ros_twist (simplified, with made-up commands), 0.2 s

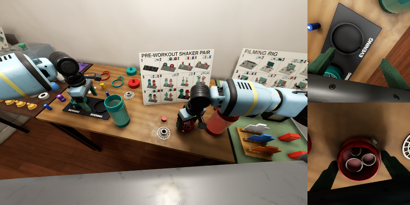R 425 -191 30, 0 0 -100, -31 95 0, 88. L 537 299 111, 0 0 -100, -100 1 0, 95. Base. Camera 176 -4 518, 63 -4 -77, -6 -100 0

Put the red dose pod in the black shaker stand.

right_twist: {linear: {x: 0.000, y: 0.000, z: -0.002}, angular: {x: 0.00, y: 0.00, z: 0.00}}
right_gripper: {position: 0.074}
left_twist: {linear: {x: 0.000, y: 0.000, z: 0.000}, angular: {x: 0.00, y: 0.00, z: 0.00}}
left_gripper: {position: 0.095}
cmd_vel: {linear: {x: 0.000, y: 0.000}, angular: {z: 0.00}}
